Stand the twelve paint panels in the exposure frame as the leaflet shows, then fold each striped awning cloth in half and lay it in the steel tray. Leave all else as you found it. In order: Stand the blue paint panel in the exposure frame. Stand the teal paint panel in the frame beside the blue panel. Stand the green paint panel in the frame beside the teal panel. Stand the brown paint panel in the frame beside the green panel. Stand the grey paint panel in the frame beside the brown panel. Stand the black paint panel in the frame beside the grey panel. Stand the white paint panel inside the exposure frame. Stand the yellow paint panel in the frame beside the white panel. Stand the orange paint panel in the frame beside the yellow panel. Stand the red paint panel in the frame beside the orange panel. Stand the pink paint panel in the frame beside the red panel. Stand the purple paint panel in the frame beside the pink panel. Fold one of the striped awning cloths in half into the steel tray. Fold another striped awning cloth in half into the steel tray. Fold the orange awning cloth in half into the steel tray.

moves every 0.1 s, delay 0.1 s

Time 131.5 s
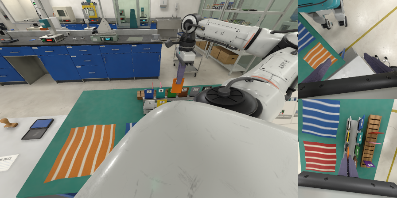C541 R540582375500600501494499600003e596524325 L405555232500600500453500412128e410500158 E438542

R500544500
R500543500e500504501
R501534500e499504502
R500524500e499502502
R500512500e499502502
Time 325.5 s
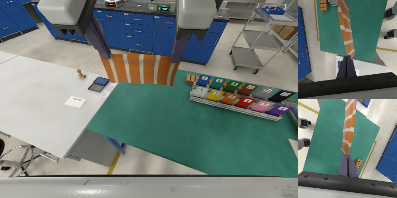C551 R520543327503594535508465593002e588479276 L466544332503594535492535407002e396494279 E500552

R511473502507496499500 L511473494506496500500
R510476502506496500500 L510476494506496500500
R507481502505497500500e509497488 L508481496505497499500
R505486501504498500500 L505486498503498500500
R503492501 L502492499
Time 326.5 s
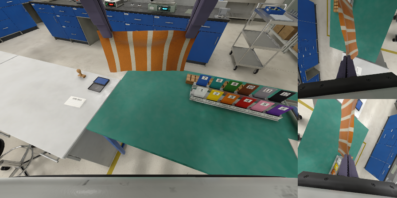C551 R526528328500588547500453588002e595477268 L472528328500588547501547412002e402485275 E500552

hold
hold
hold
B500500497
B500500493
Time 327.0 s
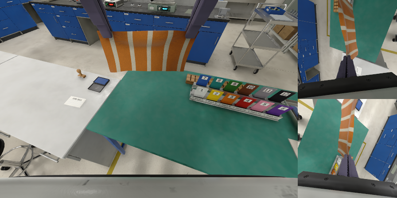C551 R526528328500588547500453588002e595477268 L472528328500588547501547412002e402485275 E500552

B500500487
B500500481
B500500476
R501500500 L501500500 B500500471
B500500465
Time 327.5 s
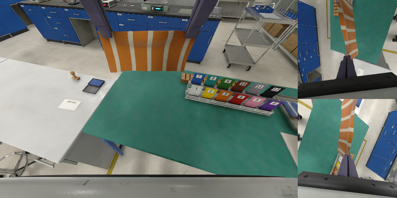C551 R526528328500588547500453588002e595477268 L472528328500588547501547412002e402485275 E500552

B500500460
B500500455
L500500500500501500500 B500500451
B500500446
B500500442
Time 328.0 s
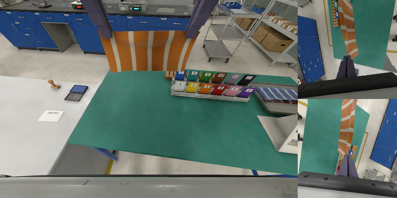C551 R526528328500588547500453588002e595477267 L472528328500588547500547412002e402485275 E500552

R501500500 L501500500 B500500438
B500500435
B500500431
B500500428
B500500425
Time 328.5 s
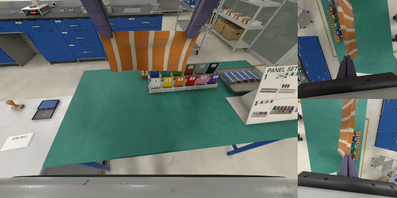C551 R527528328500588547500453588002e597477265 L473528328500588547500547412002e404485278 E500552

B500500422
B500500420
R501499499 B500500419
B500500418
B500500416
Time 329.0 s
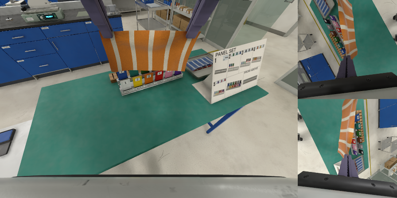C551 R527528328500588547500453588002e595477267 L472528328500588547500547412002e403485275 E500552

R500500500 B500500416
B500500416
B500500416
B500500416
B500500417
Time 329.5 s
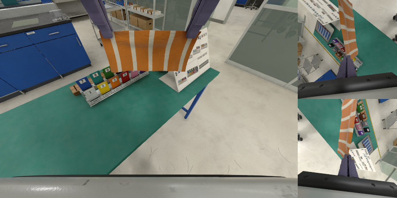C551 R527528328500588547500453588002e596477267 L473528328500588547500547412002e403485275 E500552

B500500418
B500500420
B500500422
B500500424
B500500426
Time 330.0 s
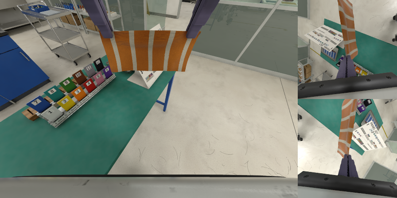C551 R527528328500588547500453588002e596477267 L473528328500588547500547412002e403485275 E500552

B500500430
B500500433
B500500437
B500500441
R499500500 B500500445
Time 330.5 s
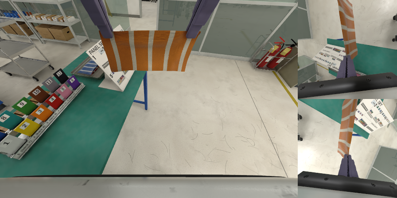C551 R527528328500588547500453588002e597477265 L473528328500588547500547412002e404485278 E500552

B500500449
B500500453
B500500458
B500500464
B500500469
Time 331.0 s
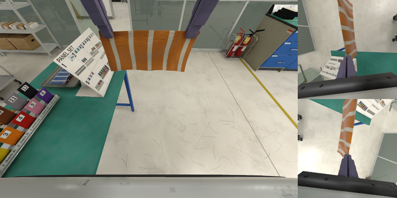C551 R526528328500588547500453588002e595477267 L472528328500588547500547412002e402485275 E500552

L499500500 B500500474
B500500479
B500500485
R499500500 L499500500 B500500491
B500500496
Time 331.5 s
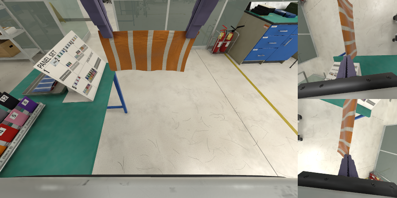C551 R526528328500588547500453588002e595477267 L472528328500588547500547412002e402485275 E500552

B503500499
B510500500
B517500501
L500501502 B525500501
B532500500
